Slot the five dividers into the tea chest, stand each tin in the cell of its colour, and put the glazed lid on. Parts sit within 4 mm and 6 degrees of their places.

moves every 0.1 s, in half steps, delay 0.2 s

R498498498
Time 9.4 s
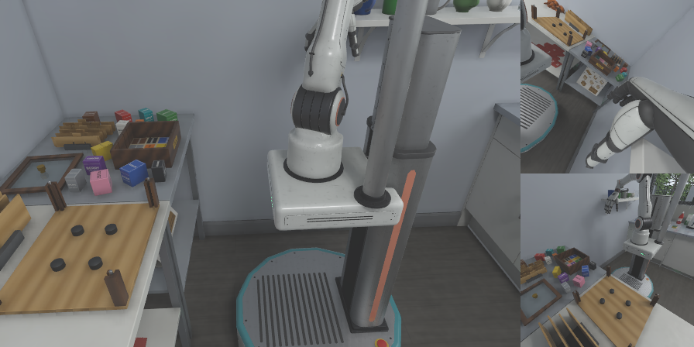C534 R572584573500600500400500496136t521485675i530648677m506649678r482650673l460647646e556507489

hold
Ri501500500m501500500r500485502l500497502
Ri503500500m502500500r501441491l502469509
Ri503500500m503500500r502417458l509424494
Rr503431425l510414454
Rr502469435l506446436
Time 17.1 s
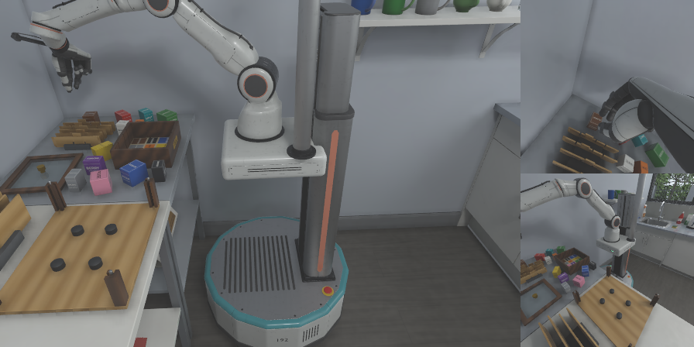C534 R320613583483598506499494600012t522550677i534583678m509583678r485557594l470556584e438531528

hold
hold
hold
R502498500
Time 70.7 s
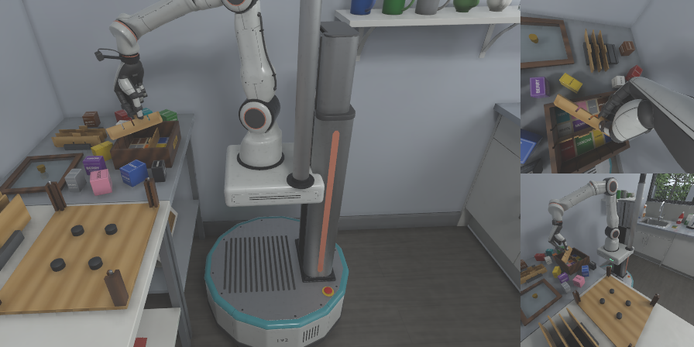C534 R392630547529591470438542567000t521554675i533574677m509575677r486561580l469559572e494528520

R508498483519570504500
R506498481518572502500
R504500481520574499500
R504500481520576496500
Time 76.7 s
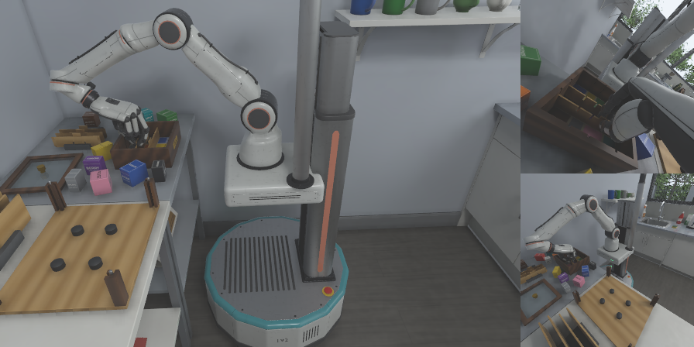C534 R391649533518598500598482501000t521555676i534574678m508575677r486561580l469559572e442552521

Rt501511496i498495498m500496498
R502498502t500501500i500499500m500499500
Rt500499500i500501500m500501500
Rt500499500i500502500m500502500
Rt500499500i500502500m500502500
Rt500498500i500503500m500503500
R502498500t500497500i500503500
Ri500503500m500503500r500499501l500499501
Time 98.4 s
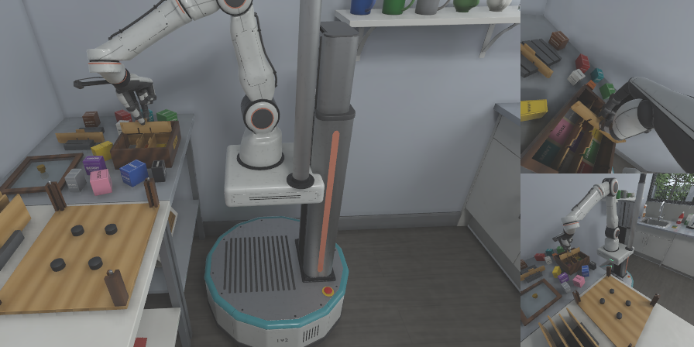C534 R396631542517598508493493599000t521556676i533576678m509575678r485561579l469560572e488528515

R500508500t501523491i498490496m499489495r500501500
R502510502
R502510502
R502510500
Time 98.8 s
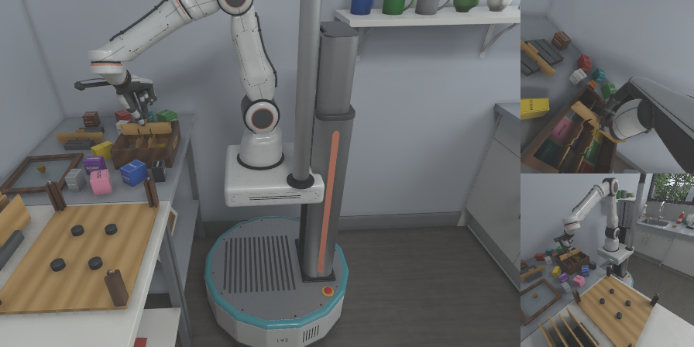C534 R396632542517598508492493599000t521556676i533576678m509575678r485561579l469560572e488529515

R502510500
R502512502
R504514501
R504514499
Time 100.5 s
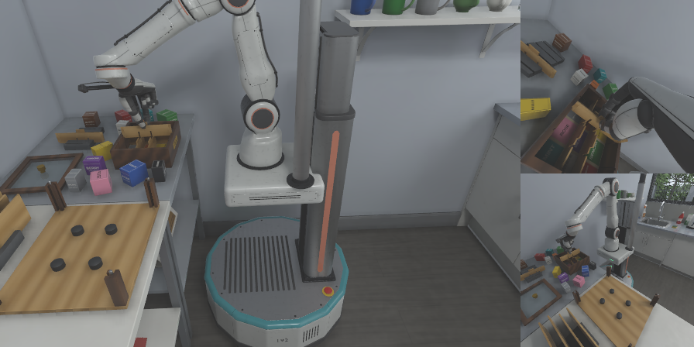C534 R397634542511599509492491599000t521557676i533577678m508576679r486561579l469560572e489528515

R502488500
hold
hold
hold
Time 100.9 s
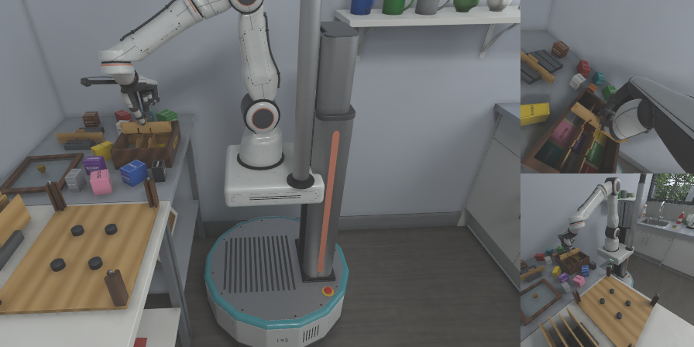C534 R397631542505599510492490599000t521557676i533577678m508576679r486561579l469560572e495527516

hold
Rt500522492m500487494
R500498502
hold
R500500502
hold
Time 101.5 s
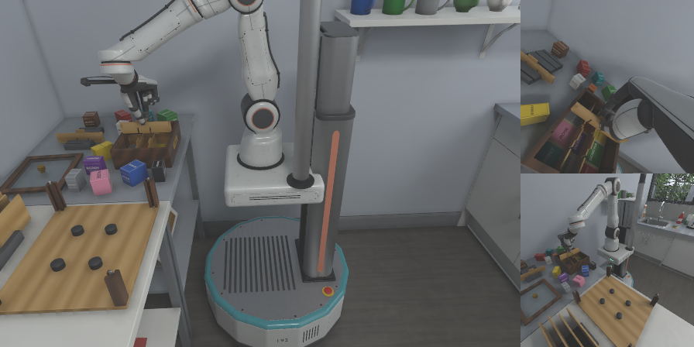C534 R397631542506599510492490599000t521556676i533576678m510576679r486561579l469560572e495527516

hold
hold
R500500500502500498500
R500504500501502496500
R500508500
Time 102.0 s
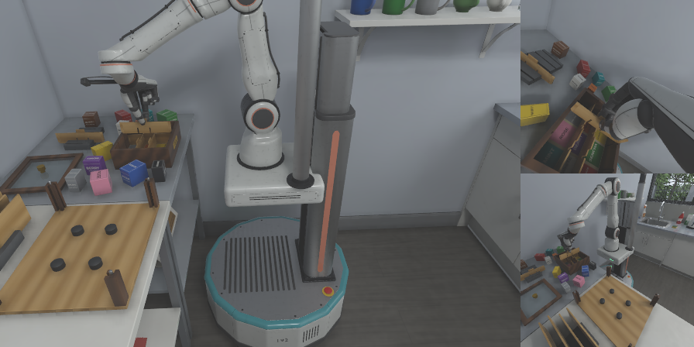C534 R397631542506599510492490599000t521556676i533576678m510576679r486561579l469560572e495527516

R500510502
R502510502
R502510500
R500500500m498487493
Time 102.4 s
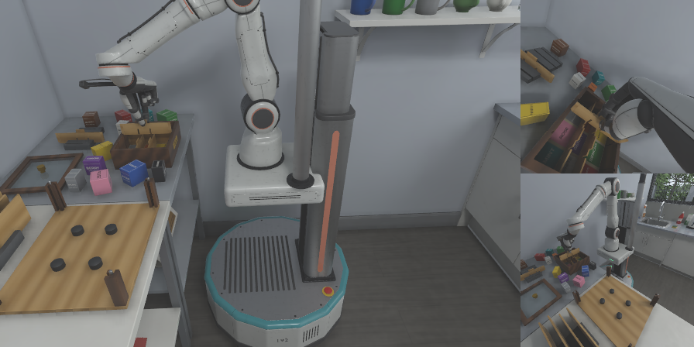C534 R396632542508599511493490599000t521557676i533576678m510576679r486561579l469560572e492528516

R502498502
R502500502
hold
hold
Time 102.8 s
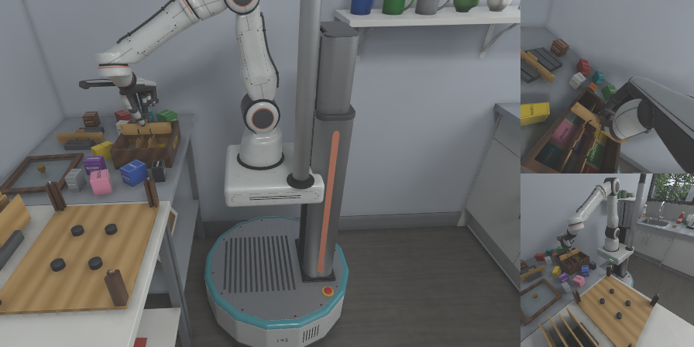C534 R396632542507599511493490599000t521556676i533576678m510576679r486561579l469560572e492528516

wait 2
R502496500498500500500
R502492500
R502490502
R502492502
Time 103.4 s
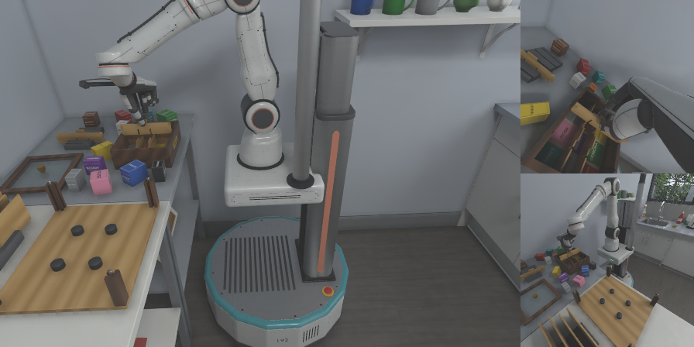C534 R397632542507599510493491599000t521556676i533576678m509576679r486561579l469560572e493528516

hold
R500498500
hold
hold
hold
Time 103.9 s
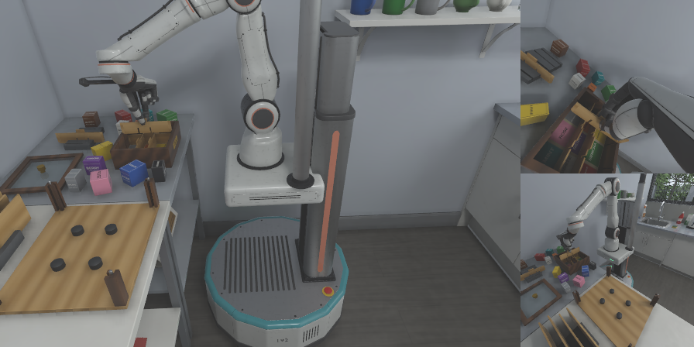C534 R397631542507599510493491599000t521556676i533576678m509576679r486561579l469560572e493528516

R502500500500500502500
R502504500
R500508500500500502500
R500510502t501522491i499491496m498486492
R502510502
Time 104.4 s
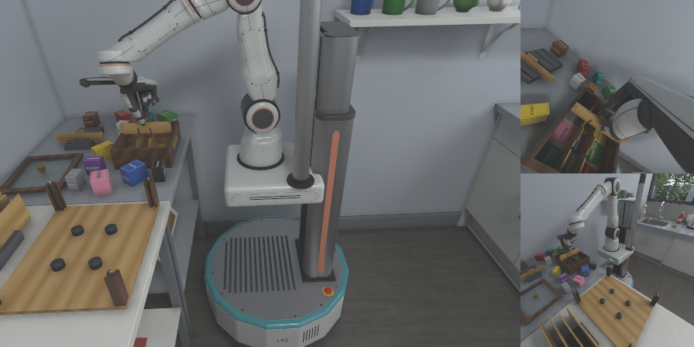C534 R397631542506599510493490599000t521556676i533576678m509576679r486561579l469560572e494528516

R502510500
R500510500
R500510500
R502510502
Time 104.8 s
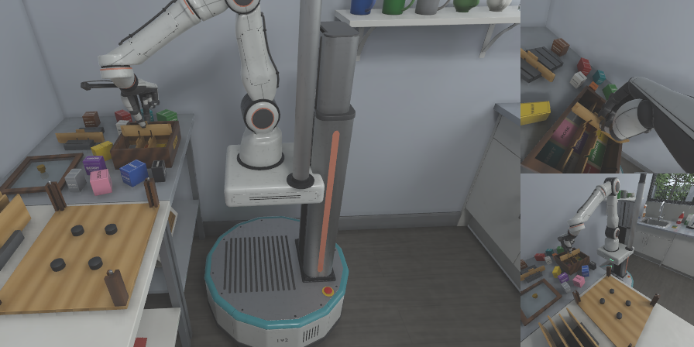C534 R397634542506599510493490599000t521556676i534576677m508575678r486561579l469560572e493528516

R504510501
R504512501
R506514501
R506514501
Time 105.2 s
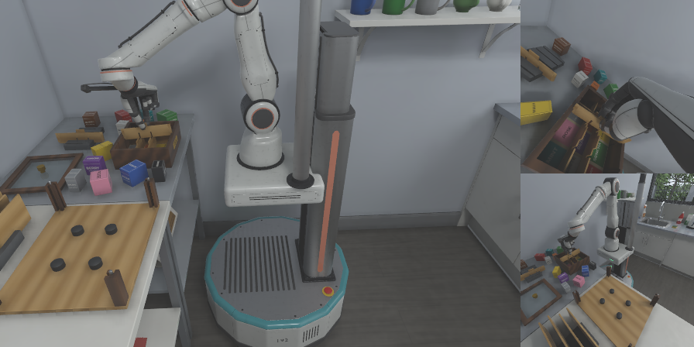C534 R396636542506599510493490599000t521556676i534577678m508575678r486561579l469560572e491528516

R508514501498502500500
R504496501500500500500
hold
hold
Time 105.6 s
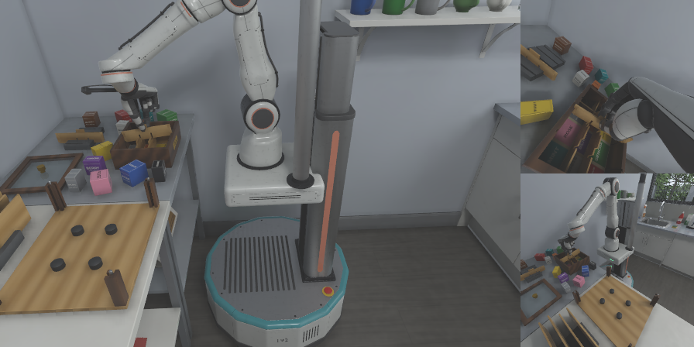C534 R396637542506599510493491599000t521557676i534577677m508575678r486561579l469560572e491528515

hold
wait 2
R508490501499502506500
R510480501500500514500
R510474501500500518500
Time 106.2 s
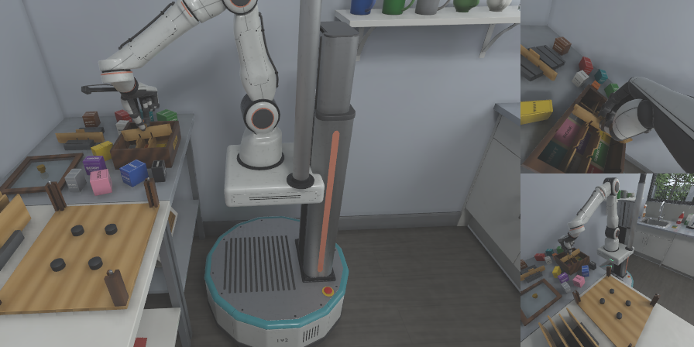C534 R396637542505599510493490599000t521556676i534577677m508575678r486561579l469560572e491528516

R506476501500500518500
R504482499
R502488500
Rt502521492m500487494
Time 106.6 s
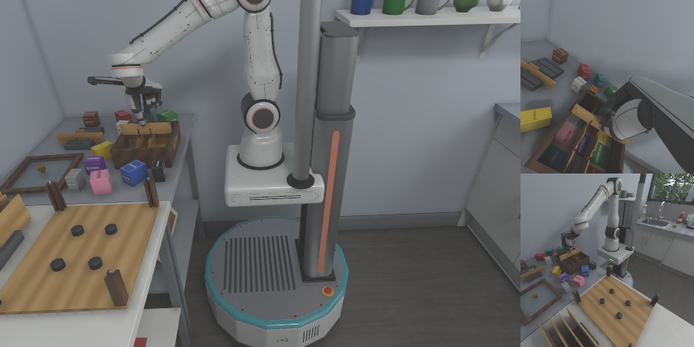C534 R397632542493599510494489599000t521556676i534577677m508575678r486561579l469560572e500527517

hold
hold
R500500500m498486493
R500504500500498500500
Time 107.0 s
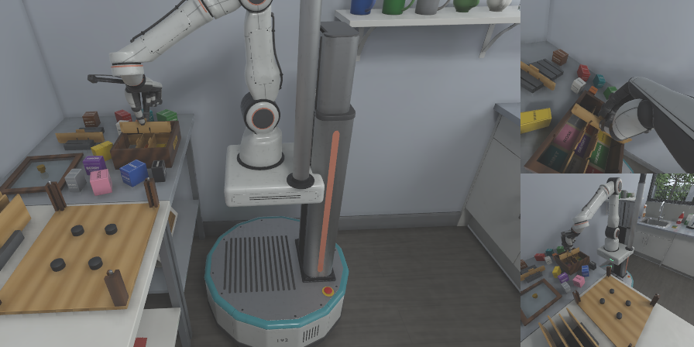C534 R397631542493599510494489599000t522556676i534577677m510575678r486561579l469560572e501527517

R500506500
R500508502
R502510502
R502512500
R502510500
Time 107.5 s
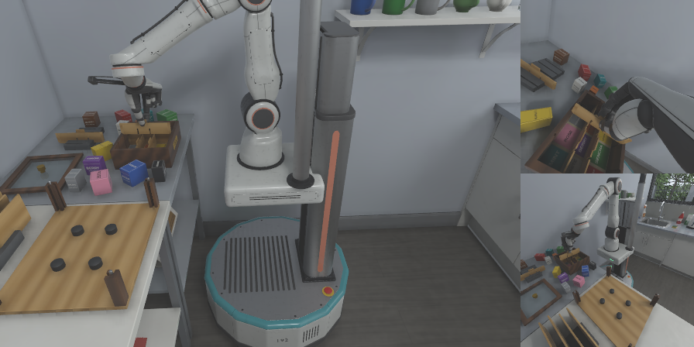C534 R397632542493599510493489599000t521556676i534577677m509575678r486561579l469560572e501527517

R500510500
R500510502
R498512500
R498512500
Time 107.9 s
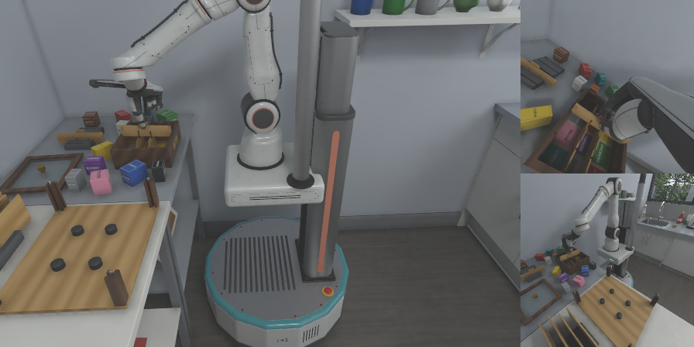C534 R397635542493599510493489599000t521556676i534576677m509575678r486561579l469560572e500527517

R500500500
R498494500
hold
hold
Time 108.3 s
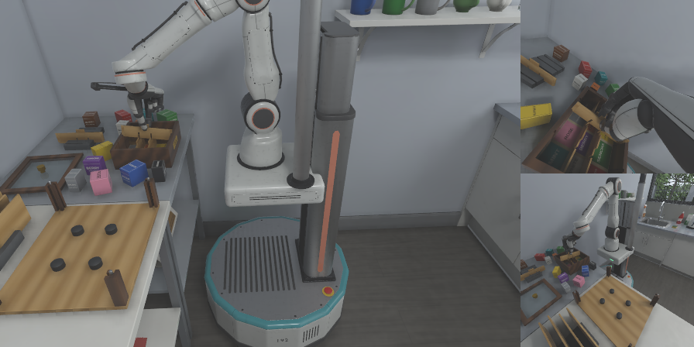C534 R397636542493599510493489599000t520556676i534576677m509575678r486561579l469560572e499527517

hold
hold
R494492501499500494500
R494484501498500488500
R494480501500498486500
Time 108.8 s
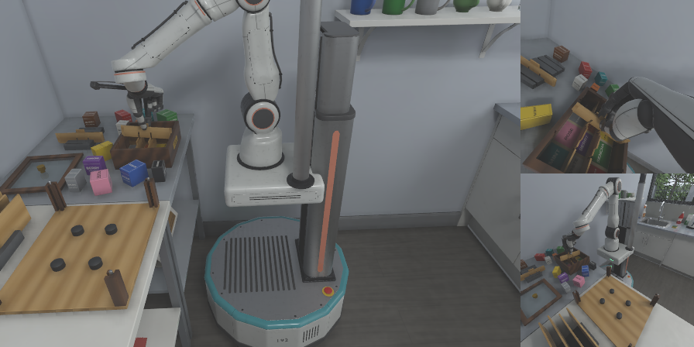C534 R397636542494599510493489599000t520556676i534576677m509575678r486561579l469560572e499527517

R496480501500498488500
R498484500t504522492m499486492
R500492502
R502496502
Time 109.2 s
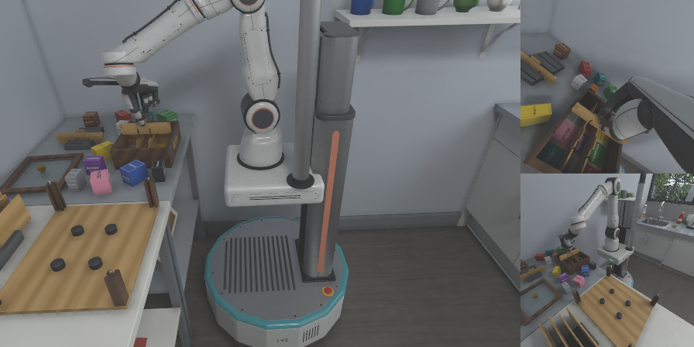C534 R396632542503599510491490599000t521556676i534577677m509575678r486561579l469560572e496527516

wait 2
R500498500
hold
R502502502
R502504502500498502500
